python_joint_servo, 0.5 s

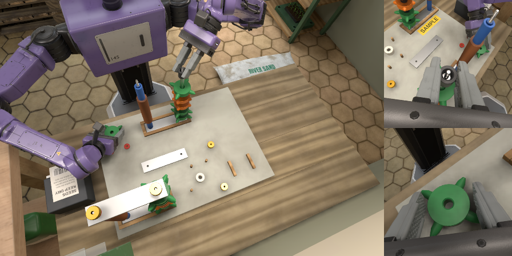R joints 92 54 83 97 99 120 -144, 393 -172 32, -64 42 -64, 55 84 0, 66. L joints 100 57 124 115 87 89 -22, 435 95 309, 34 -68 -64, -90 -45 -1, 23. Torso joints 538. Base. Camera 785 -66 786, -34 22 -91, 42 91 6
right.servo_j([1.613, 0.950, 1.446, 1.701, 1.720, 2.089, -2.509])
right.gripper.move(0.066)
left.servo_j([1.749, 0.996, 2.169, 2.012, 1.513, 1.560, -0.387])
left.gripper.move(0.023)
torso.move(0.538)
base.move(0.000, 0.000, 0.000)

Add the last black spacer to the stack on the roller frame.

right.servo_j([1.617, 0.951, 1.447, 1.702, 1.720, 2.093, -2.507])
left.servo_j([1.627, 1.075, 2.164, 2.133, 1.505, 1.441, -0.356])
left.gripper.move(0.000)
torso.move(0.535)
